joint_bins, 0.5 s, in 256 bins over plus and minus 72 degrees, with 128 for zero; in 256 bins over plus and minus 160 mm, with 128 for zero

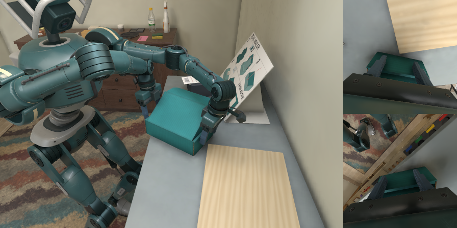R joints 114 -19 -110 94 -73 65 116, 303 150 55, 12 -2 -99, 18 98 0, 70. L joints 86 13 -88 52 92 -99 29, 562 113 53, -20 3 -98, -17 -99 0, 70. Torso joints 347. Base. Camera 756 -532 632, -38 72 -58, 89 45 -4

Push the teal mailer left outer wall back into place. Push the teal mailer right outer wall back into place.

129 135 129 141 123 125 117 163 126 140 130 141 129 129 147 162 128 128 128 128
